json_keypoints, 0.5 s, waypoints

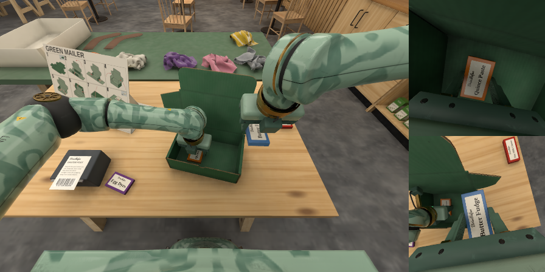R 416 -136 230, 33 -6 -94, -6 -100 4, 49. L 465 30 17, 14 -4 -99, -25 -97 0, 54. Base. Head 0 53. Camera 163 0 528, 60 0 -80, 0 -100 0
{"right": {"points": [375.8, -129.4, 343.2, 417.9, -101.8, 228.9, 414.0, -170.7, 231.7]}, "left": {"points": [448.8, 34.1, 136.0, 456.0, -6.2, 17.3, 474.2, 65.6, 17.1]}, "base": [0.0, 0.0, 0.000], "head": [-0.001, 0.932]}

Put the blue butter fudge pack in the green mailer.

{"right": {"points": [375.7, -129.3, 343.5, 417.4, -108.5, 229.5, 414.3, -163.7, 231.7]}, "left": {"points": [448.7, 34.1, 136.6, 454.3, -12.3, 17.9, 475.6, 71.6, 17.7]}, "base": [0.1, 0.0, 0.000], "head": [-0.003, 0.930]}
